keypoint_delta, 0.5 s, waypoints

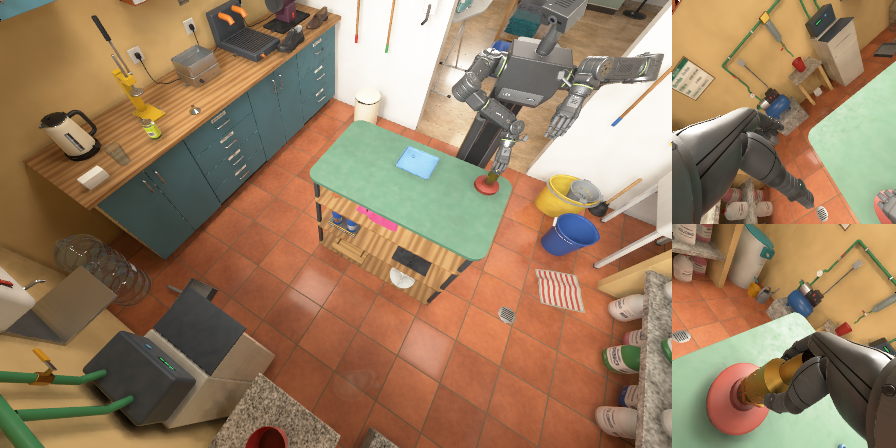R 814 1046 963, 1 100 1, -26 1 -97, 43, tips 13 12 104, 18 68 106, 2 66 106, -11 60 102, -23 62 92. L 798 695 847, 0 100 0, 52 0 86, 81, tips 13 10 103, 18 -89 104, 3 -90 105, -11 -90 102, -24 -88 86. Base. Camera 2045, 0 85 52, 100 0 0

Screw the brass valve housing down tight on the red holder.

R502500500507500478488499519t502517497i499490499m500494499r500500500l500500500 L501500499500501500500501500 B500500500
